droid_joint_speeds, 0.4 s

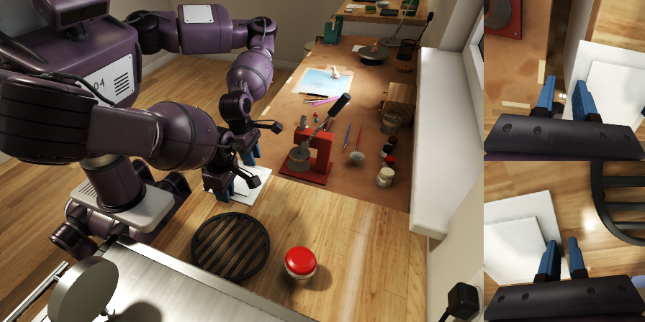R joints 117 44 -114 110 92 -52 86, 569 -57 19, 4 0 -100, 1 -100 0, 15. L joints 88 55 -81 119 -117 78 -92, 576 102 23, 25 1 -97, 0 -100 -1, 28. Torso joints 180. Camera 859 -494 585, -35 67 -66, 90 43 -5

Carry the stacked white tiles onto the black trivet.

[0.12, 0.04, -0.20, 0.35, -1.10, -0.01, 0.92, 0.83, -0.01, 0.06, 0.04, -0.11, 0.41, 0.01, -0.25, 0.70, 0.001]
